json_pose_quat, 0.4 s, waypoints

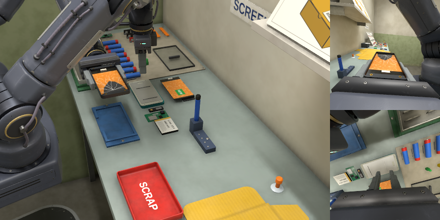R 494 -25 89, 0 0 -100, 44 90 0, 26. L 321 -142 149, -20 -98 0, -98 20 0, 74. Base. Camera -14 -908 640, 46 68 -58, 83 -55 1
{"right": {"position": [0.494, -0.025, 0.089], "rotation": [0.001, 0.223, 0.975, 0.000], "gripper": 0.026}, "left": {"position": [0.321, -0.142, 0.149], "rotation": [0.549, 0.445, -0.548, 0.447], "gripper": 0.074}, "base": [0.000, 0.000, 0.000]}

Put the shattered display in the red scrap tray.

{"right": {"position": [0.471, -0.059, 0.149], "rotation": [0.000, 0.470, 0.883, -0.002]}, "left": {"rotation": [0.548, 0.446, -0.548, 0.448], "gripper": 0.064}}
